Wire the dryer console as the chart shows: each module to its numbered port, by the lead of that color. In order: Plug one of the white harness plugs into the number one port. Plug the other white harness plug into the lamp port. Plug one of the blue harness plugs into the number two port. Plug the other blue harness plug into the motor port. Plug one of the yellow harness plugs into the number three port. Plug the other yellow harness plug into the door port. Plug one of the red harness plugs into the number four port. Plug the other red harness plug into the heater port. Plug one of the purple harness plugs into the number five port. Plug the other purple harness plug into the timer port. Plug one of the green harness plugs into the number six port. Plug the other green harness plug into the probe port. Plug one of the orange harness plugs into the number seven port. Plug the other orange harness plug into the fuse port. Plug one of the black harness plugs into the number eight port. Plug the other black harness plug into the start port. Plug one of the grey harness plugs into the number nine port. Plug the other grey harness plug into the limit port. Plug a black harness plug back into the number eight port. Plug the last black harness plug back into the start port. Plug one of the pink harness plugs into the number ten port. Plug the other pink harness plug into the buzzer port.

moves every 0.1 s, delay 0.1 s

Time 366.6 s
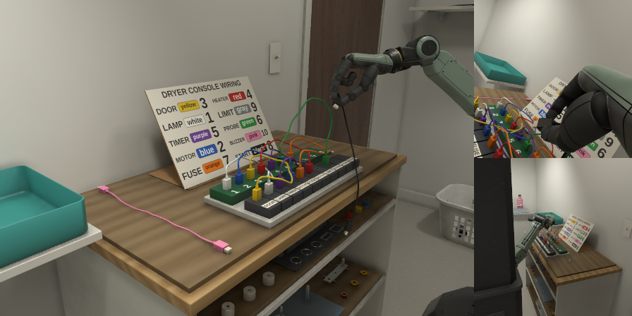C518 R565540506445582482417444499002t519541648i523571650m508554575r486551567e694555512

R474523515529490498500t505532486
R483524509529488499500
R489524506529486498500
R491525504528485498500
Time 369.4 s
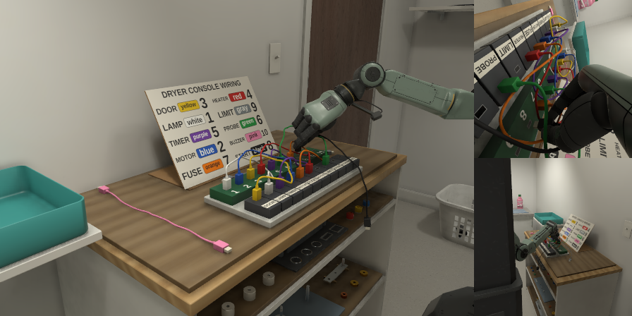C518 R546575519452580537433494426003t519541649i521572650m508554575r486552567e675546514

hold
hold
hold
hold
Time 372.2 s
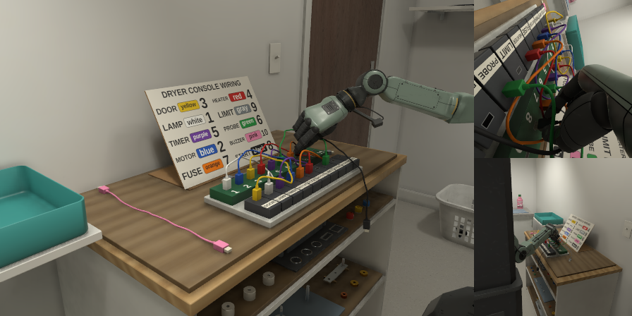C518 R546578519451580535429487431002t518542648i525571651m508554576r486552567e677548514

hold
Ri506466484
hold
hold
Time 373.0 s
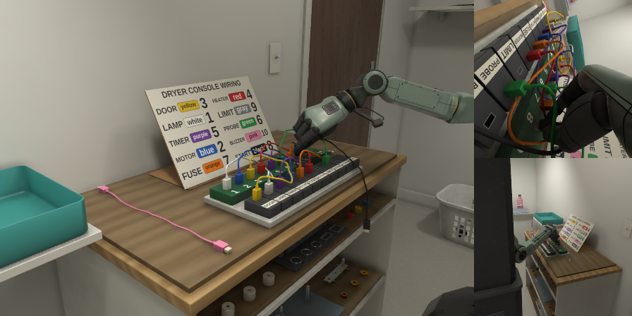C518 R546578519451580535429487431002t516542648i521571650m508554576r486552567e677548514

hold
hold
hold
hold
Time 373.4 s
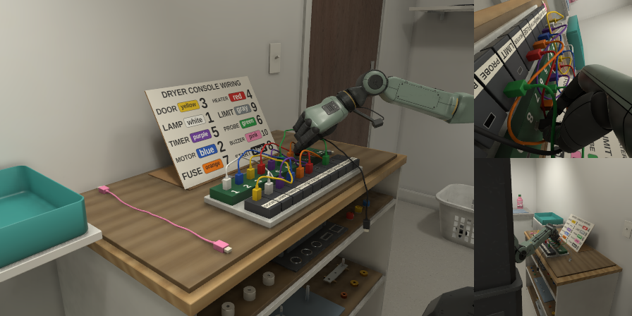C518 R546578519451580535429487431002t516542648i521571650m508554576r486552567e677548514

hold
hold
hold
R500503502498501500500
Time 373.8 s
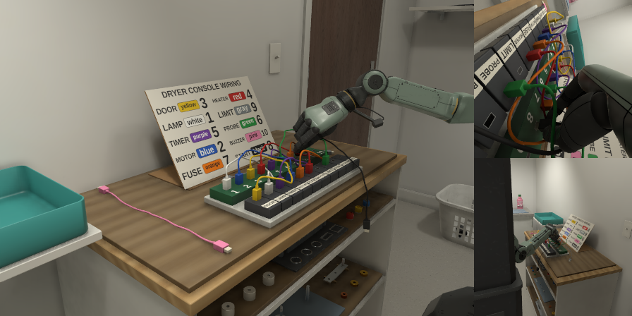C518 R546578519451580535429487431002t516542648i521571650m508554576r486552567e677548514

R500504502496503500500
R500506502496503500500
R500508502497502501500
R500509502498502501500
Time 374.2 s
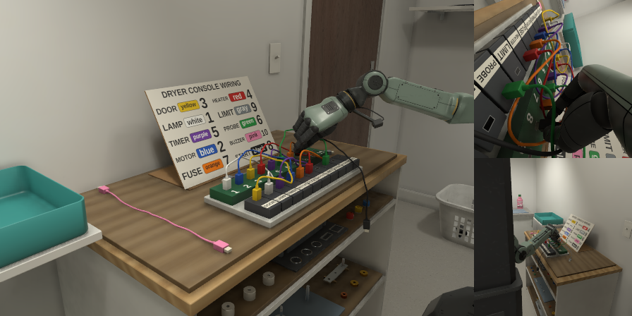C518 R546579519452581533427484434002t516542648i521571650m508554576r486552567e678548514

R501511501498502501500
R500510501
R500509502500501499500
hold
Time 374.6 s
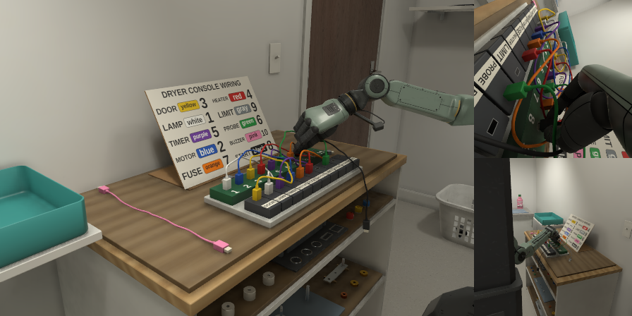C518 R546579519450581532426480436001t515542648i521572650m508554576r486552567e679549514

hold
hold
hold
hold
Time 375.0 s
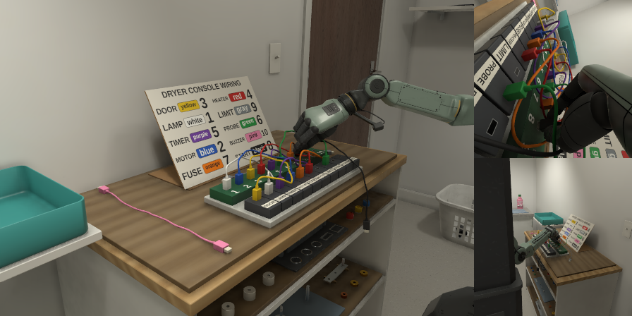C518 R546579519451581532425480436001t515542648i521572650m508554576r486552567e679549514

hold
hold
R501510501501500501500
R502511501502500503500
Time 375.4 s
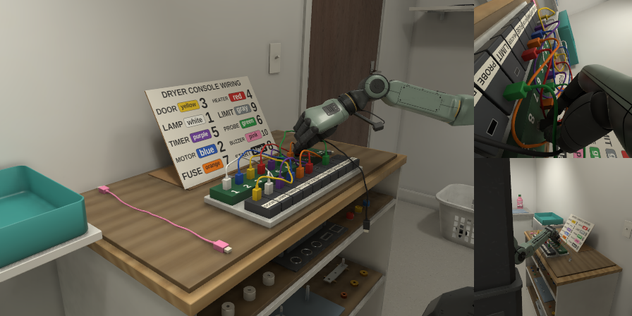C518 R546579519451581532425480436001t515542648i521572650m508554576r486552567e679549514

R502513501501501503500
R501514501
R500515502500500500500
R499516502
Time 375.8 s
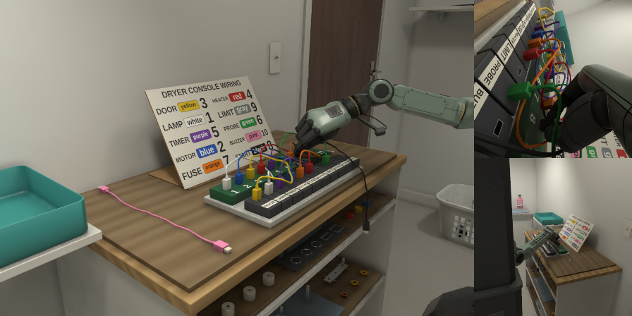C518 R547580519447578534426476437001t514543648i521572650m508554576r486552567e682550513

R500518502499500499500
R500519502499500499500
hold
hold
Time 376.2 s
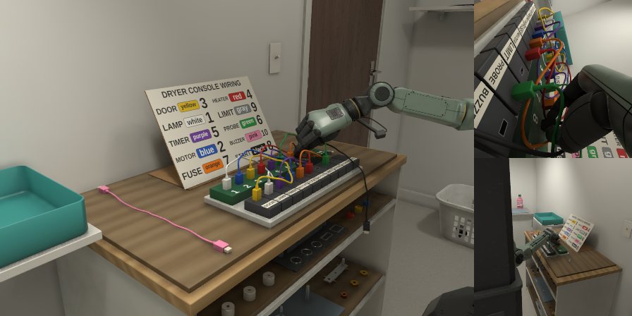C518 R547581519445577533427474437000t512544647i521572650m508554576r486552567e683551513

hold
R499513502
R499506501t510527490i506469487m500500502r500500501
R499499499t509512496i503484494m500501504r500498506
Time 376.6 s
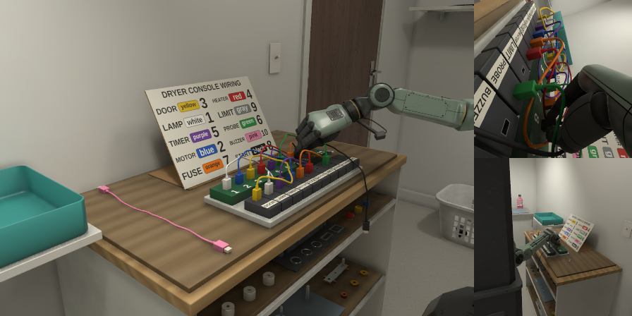C518 R547581519445577533427474437000t512544647i521572650m508554576r486552567e683551513

R499498499t507497501i500500499m500499507r500500508
Rt506493501i499505499m500498510r500498510
Rt507493501i499506500r500498507
Rt505494501i499506500m500500506
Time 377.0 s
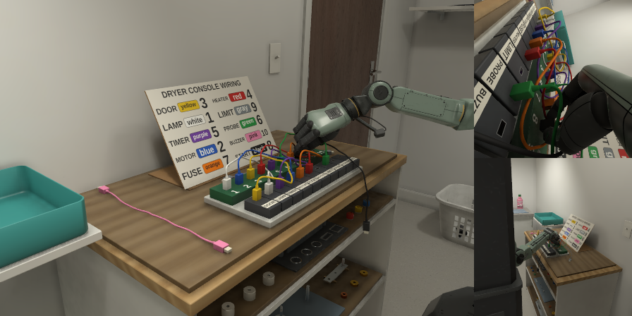C518 R547581519446578533426476437005t516539648i521574650m508553583r486550575e683551513

R502498499500500501500i499502501
R504495498500500502500m500500502
R507490496500499503500t499500500i500499500
R510484494500500504500
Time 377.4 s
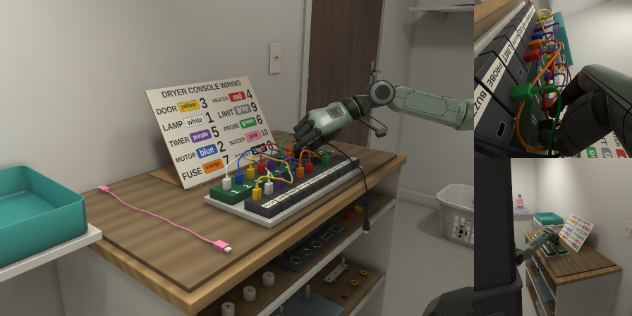C518 R548580518445577533427475437013t521533649i520579651m508553589r487548579e684551513

R514475492501501506500t499501500
R518469490502501508500t499501500
R521465488502503508500
R523466486502504507500
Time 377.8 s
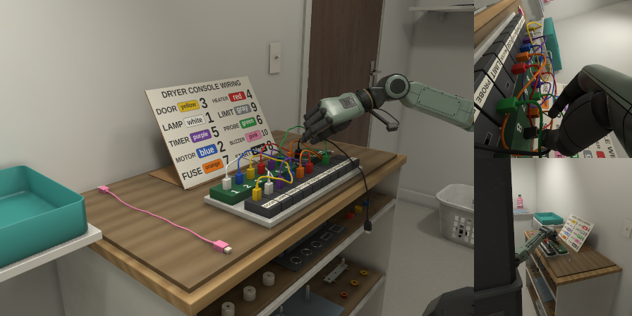C518 R553569515439571534429469437012t520534649i520578650m508552589r487548579e692555511

R528478484501504505500
R534495482501504502500
R540512479501503498500
R545524477501503495500
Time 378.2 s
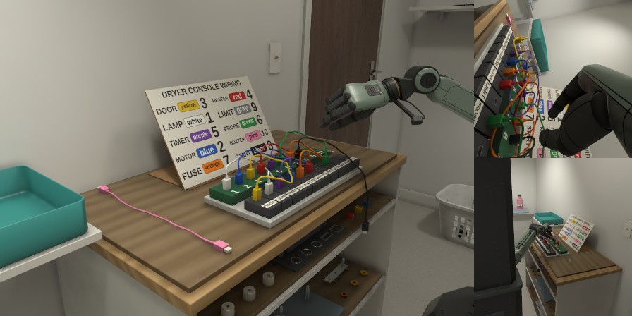C518 R566559508436566539428465441011t520535649i520578650m508552589r487548579e704559508

R547531477502503494500
R548534476502502493500
R546535476502501493500
R543536478503501493500
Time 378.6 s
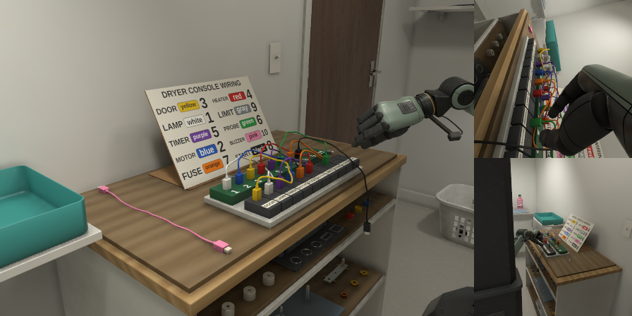C518 R587571498443570543423472443011t520535649i520578650m508552589r487548579e723562507

R536539482504501492500
R526541486504502492500
R515544491505503492500
R506546494506503492500
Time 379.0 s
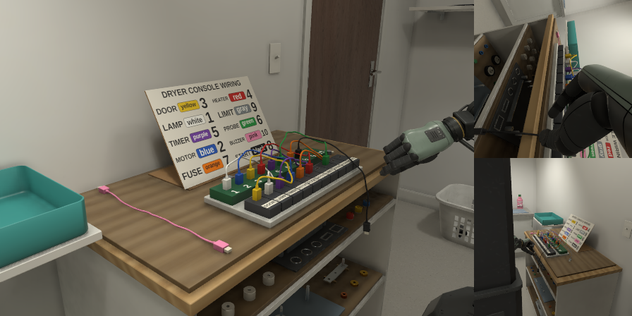C518 R603588490451573548419483443011t520535649i520578650m508552589r487548579e734562510

R501542496505503493500
R500536498504503494500
R501526499503502495500
R500515499502501497500
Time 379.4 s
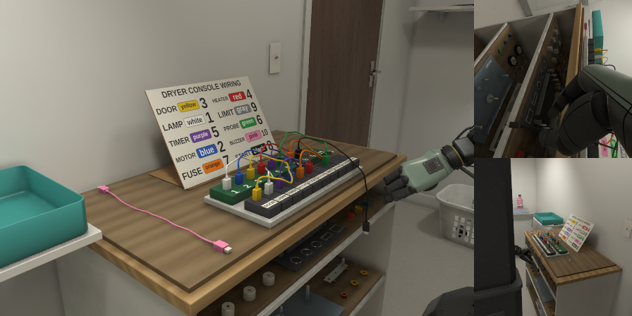C518 R605607489461573556416497447011t520535649i520578650m508552589r487548579e730562509

R500507500
hold
hold
hold
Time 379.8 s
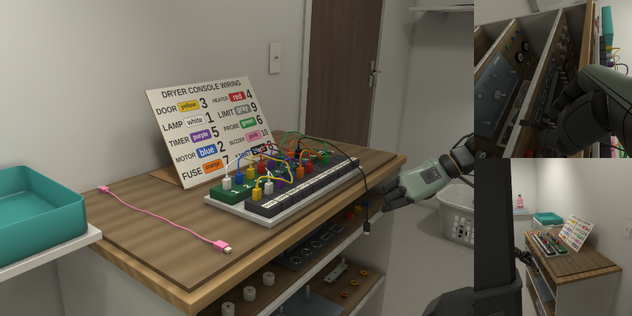C518 R605611489464573558415500447011t520535649i520578650m508552589r487548579e728562508

hold
hold
hold
R498501499499503500500t500497500i500503500
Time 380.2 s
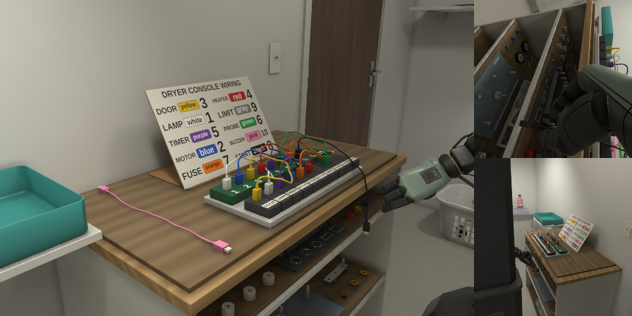C518 R605611489464573558415500447011t520535649i520578650m508552589r487548579e729562508

R496501498498507500500
R493501496498513500500
R490502496497519501500
R487503495497523502500
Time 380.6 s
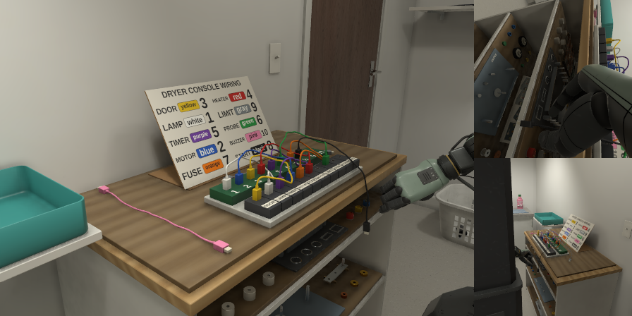C518 R604611488470574560410499457015t519532649i521580650m508552590r487548579e724562506

R486504495498525504500
R487504494501526505500
R488503494503525505500
R489502495505521506500
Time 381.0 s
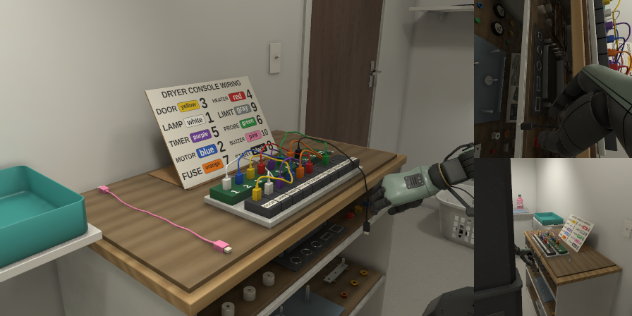C518 R599613486490575565401492493015t519532649i521580650m508552590r487548579e709559497

R491503495506518506500
R492503496507515504500
R493502497507511502500
R494503497506509502500
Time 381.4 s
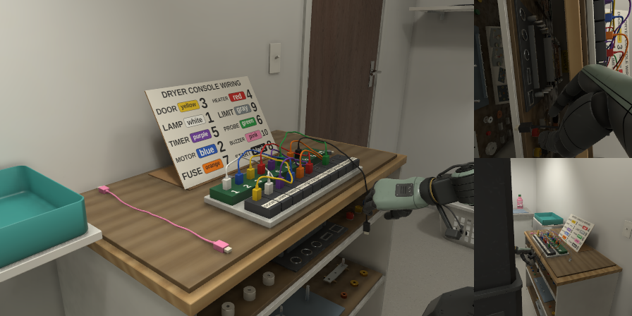C518 R595614485504569573404483521015t519532649i521580650m508552590r487548579e693552484

R495503497506507502500
R496505500505504502500
R497510503502502501500
R499513507
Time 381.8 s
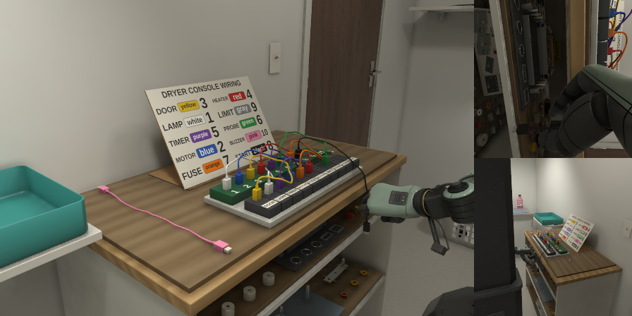C518 R593616484509562578407477529015t519532649i521580650m508552590r487548579e681543475

R500514509498500499500
R501513508498500498500
R501509505498499498500
R500505503
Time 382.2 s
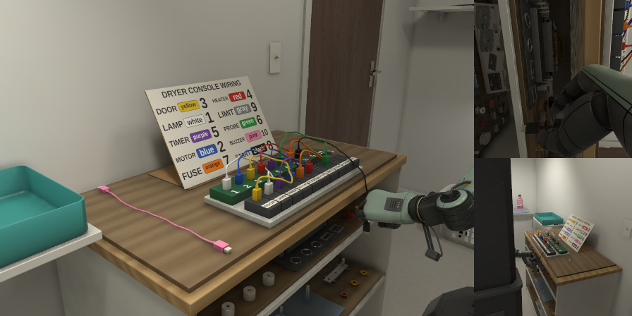C518 R593621488511562577407479530015t519532649i521580650m508552590r487548579e677541475

hold
hold
hold
R499502503
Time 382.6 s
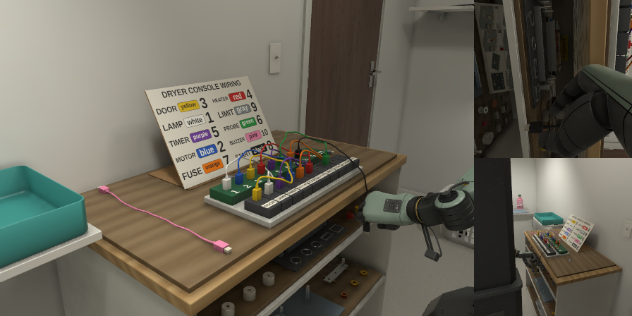C518 R593623488511563577407480529015t519532649i521580650m508552590r487548579e678542476

R499505508500499500500
R499508512499498501500
R499509513
R500509512
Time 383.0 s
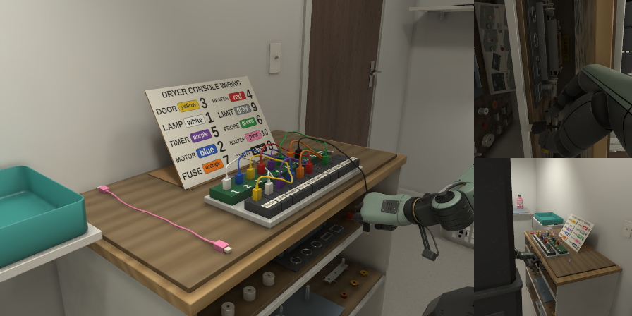C518 R592626492509564576406480528015t519532649i521580650m508552590r487548579e678543478

R500508510
R501506507500499500500
R501504505
hold
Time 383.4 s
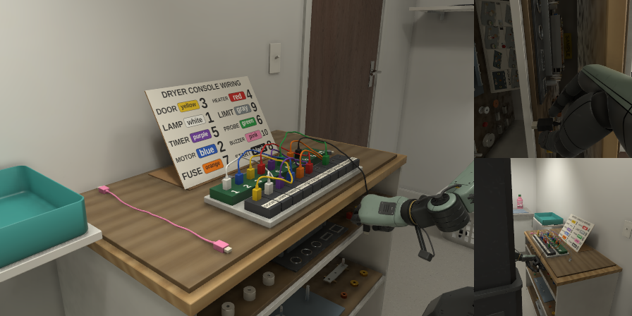C518 R592629496508564576406480527015t519532649i521580650m508552590r487548579e678544480

R500501501
hold
hold
Rt500503500i500498500
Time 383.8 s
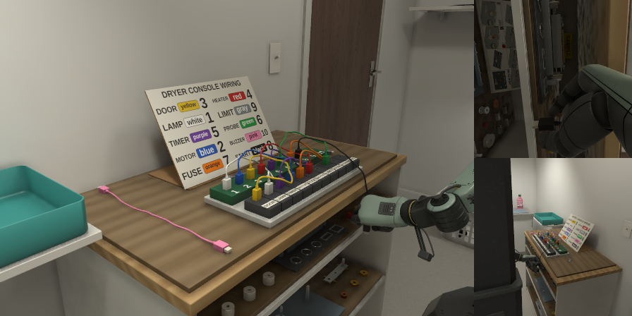C518 R592629496508564576406480527015t519532649i521580650m508552590r487548579e678544480

Rt500507500i500495500
Ri500495500
Rt500506500i500495500
Rt500505500i501495500
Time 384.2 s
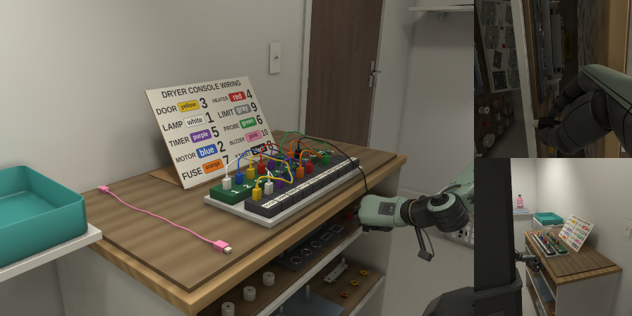C518 R592629497508564576406480527007t520538649i521576650m508552590r487548579e678544480

Rt500505500i501494500
Rt500507498i501493498
Rt502519493i503481493m500500497r500501497
Rt503531487i505471487m500499496r500500496
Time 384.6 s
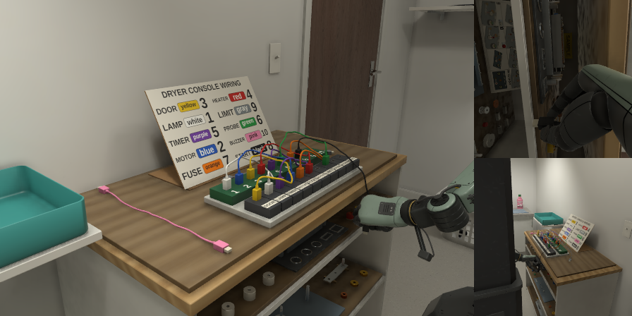C518 R592629497508564576406480527004t519540649i521573650m508552589r487548579e678544480

Rt504533486i506469486
Rt504534485i505468485m500500496r500500497
Rt506533486m500500496r500500497
Rm500500496r500500497
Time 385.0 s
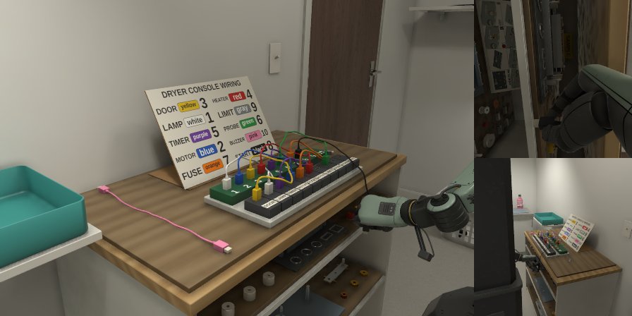C518 R592629496508564576406480527001t518541648i521572650m508552584r487549575e678544480

Ri506469486m500500496r500501497
Rm500500496r500501497
hold
R503498497501500501500m500501497r500501497
